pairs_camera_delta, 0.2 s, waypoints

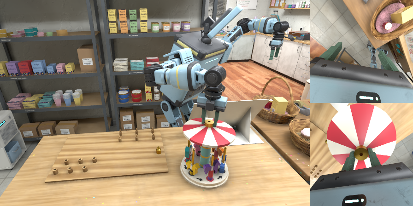R 234 83 853, 1 90 43, 89 19 -41, 39. L 868 -337 1448, 2 90 43, -69 33 -64, 110. Base. Camera 727, -2 -90 -44

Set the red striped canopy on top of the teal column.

R: position x=+1 y=+12 z=+7 rotation rx=+0.1 ry=+0.1 rz=-0.1 grip=-10 | L: position x=+0 y=+0 z=+0 | base forward=+0 left=+0 turn_left=+0.0
